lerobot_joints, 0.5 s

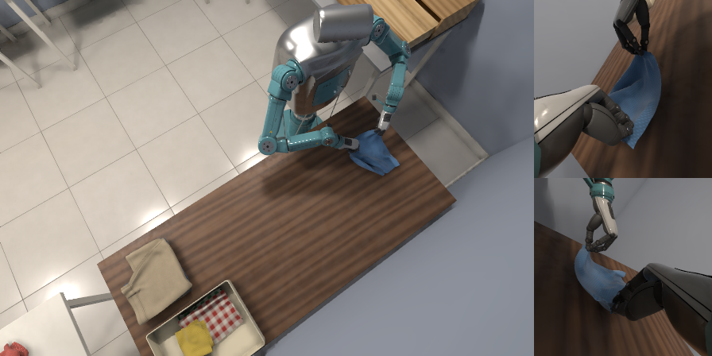R joints 37 42 -58 123 30 -48 22, 429 -54 90, 19 22 -96, 64 71 29, 0, tips 15 36 125, 21 48 125, 6 48 125. L joints 29 45 -44 123 41 -61 12, 420 138 66, 4 -5 -100, -73 69 -6, 0, tips 14 -37 123, 21 -43 123, 3 -46 125. Torso joints 305. Base. Camera 650 -747 1487, -24 17 -96, 57 82 0
{"right_j1.pos": 36.6, "right_j2.pos": 41.5, "right_j3.pos": -57.6, "right_j4.pos": 122.7, "right_j5.pos": 29.6, "right_j6.pos": -48.1, "right_j7.pos": 21.8, "right_grip.pos": 0, "right_thumb_x.pos": 15.3, "right_thumb_y.pos": 36.1, "right_thumb_z.pos": 124.8, "right_index_x.pos": 21.2, "right_index_y.pos": 47.7, "right_index_z.pos": 124.8, "right_middle_x.pos": 6.4, "right_middle_y.pos": 47.6, "right_middle_z.pos": 125.0, "left_j1.pos": 28.9, "left_j2.pos": 45.3, "left_j3.pos": -44.0, "left_j4.pos": 122.6, "left_j5.pos": 40.6, "left_j6.pos": -61.2, "left_j7.pos": 12.0, "left_grip.pos": 0, "left_thumb_x.pos": 13.8, "left_thumb_y.pos": -37.3, "left_thumb_z.pos": 122.7, "left_index_x.pos": 20.8, "left_index_y.pos": -42.9, "left_index_z.pos": 123.0, "left_middle_x.pos": 3.5, "left_middle_y.pos": -46.3, "left_middle_z.pos": 124.9, "t1.pos": 305.4, "forward.pos": 0.0, "left.pos": 0.0, "turn_left.pos": 0.0}

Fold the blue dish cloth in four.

{"right_j1.pos": 42.1, "right_j2.pos": 40.7, "right_j3.pos": -52.4, "right_j4.pos": 129.6, "right_j5.pos": 31.1, "right_j6.pos": -64.5, "right_j7.pos": 33.9, "right_grip.pos": 0, "right_thumb_x.pos": 19.6, "right_thumb_y.pos": 69.6, "right_thumb_z.pos": 108.8, "right_index_x.pos": 18.3, "right_index_y.pos": 26.2, "right_index_z.pos": 113.2, "right_middle_x.pos": 4.8, "right_middle_y.pos": 37.3, "right_middle_z.pos": 118.7, "left_j1.pos": 35.0, "left_j2.pos": 42.6, "left_j3.pos": -38.8, "left_j4.pos": 128.6, "left_j5.pos": 41.5, "left_j6.pos": -71.5, "left_j7.pos": 23.2, "left_grip.pos": 0, "left_thumb_x.pos": 18.8, "left_thumb_y.pos": -65.3, "left_thumb_z.pos": 109.7, "left_index_x.pos": 17.9, "left_index_y.pos": -26.5, "left_index_z.pos": 113.6, "left_middle_x.pos": 4.8, "left_middle_y.pos": -35.9, "left_middle_z.pos": 118.3, "t1.pos": 305.3, "forward.pos": -0.2, "left.pos": -0.1, "turn_left.pos": 0.0}
